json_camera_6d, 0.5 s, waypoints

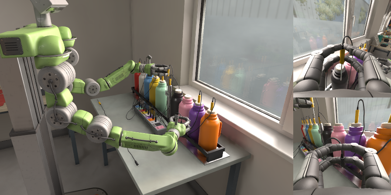R 192 121 1173, 40 -36 84, 92 15 -37, 0, tips 19 -5 130, 18 5 130, -18 10 129, -18 -10 129. L 131 -171 1380, 93 14 -35, -37 36 -86, 3, tips 19 11 144, 18 -8 143, -18 -12 145, -18 13 145. Base. Camera 791, -1 -92 -39
{"right": {"position": [0.192, 0.121, 1.173], "rotation": [-0.006, -0.920, -0.391, 0.917, 0.151, -0.370], "gripper": 0.000, "thumb": [0.019, -0.005, 0.130], "index": [0.018, 0.005, 0.130], "middle": [-0.018, 0.010, 0.129], "ring": [-0.018, -0.010, 0.129]}, "left": {"position": [0.131, -0.171, 1.380], "rotation": [-0.003, -0.924, -0.382, -0.372, 0.356, -0.857], "gripper": 0.003, "thumb": [0.019, 0.011, 0.144], "index": [0.018, -0.008, 0.143], "middle": [-0.018, -0.012, 0.145], "ring": [-0.018, 0.013, 0.145]}, "base": [0.000, 0.000, 0.000]}

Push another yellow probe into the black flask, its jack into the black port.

{"right": {"position": [0.192, 0.121, 1.173], "rotation": [-0.006, -0.921, -0.388, 0.917, 0.150, -0.370], "gripper": 0.000, "thumb": [0.019, 0.014, 0.113], "index": [0.018, -0.025, 0.102], "middle": [-0.018, -0.020, 0.103], "ring": [-0.018, 0.020, 0.103]}, "left": {"position": [0.200, -0.164, 1.359], "rotation": [-0.004, -0.929, -0.371, -0.189, 0.365, -0.911], "gripper": 0.002, "thumb": [0.019, 0.011, 0.144], "index": [0.018, -0.008, 0.143], "middle": [-0.018, -0.007, 0.143], "ring": [-0.018, 0.007, 0.143]}, "base": [0.000, 0.000, 0.000]}
